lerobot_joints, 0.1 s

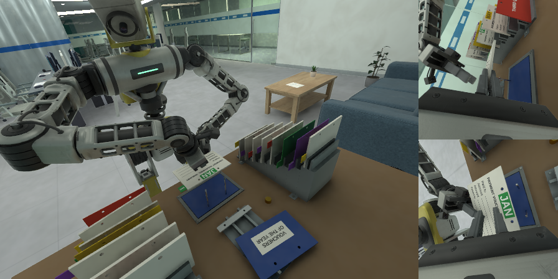R joints 81 27 -95 98 -71 65 -15, 360 12 153, -32 42 -85, 92 -9 -39, 22. L joints 17 47 -86 118 -92 -38 -153, 310 9 109, 69 -72 0, 0 0 -100, 4. Torso joints 464. Base. Camera 795 -216 544, -71 45 -54, 59 80 -11
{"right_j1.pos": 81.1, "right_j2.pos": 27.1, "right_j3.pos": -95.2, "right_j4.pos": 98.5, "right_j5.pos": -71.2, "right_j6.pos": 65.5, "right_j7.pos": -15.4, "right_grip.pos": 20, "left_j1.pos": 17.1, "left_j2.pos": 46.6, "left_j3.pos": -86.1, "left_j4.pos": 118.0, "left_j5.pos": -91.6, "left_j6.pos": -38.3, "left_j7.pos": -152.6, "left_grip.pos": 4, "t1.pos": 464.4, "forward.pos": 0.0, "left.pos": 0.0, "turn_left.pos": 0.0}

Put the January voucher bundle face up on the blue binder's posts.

{"right_j1.pos": 80.6, "right_j2.pos": 27.4, "right_j3.pos": -95.4, "right_j4.pos": 99.1, "right_j5.pos": -72.3, "right_j6.pos": 64.0, "right_j7.pos": -15.1, "right_grip.pos": 17, "left_j1.pos": 17.2, "left_j2.pos": 46.3, "left_j3.pos": -86.0, "left_j4.pos": 117.0, "left_j5.pos": -91.7, "left_j6.pos": -38.2, "left_j7.pos": -151.9, "left_grip.pos": 0, "t1.pos": 464.5, "forward.pos": 0.0, "left.pos": 0.0, "turn_left.pos": 0.0}
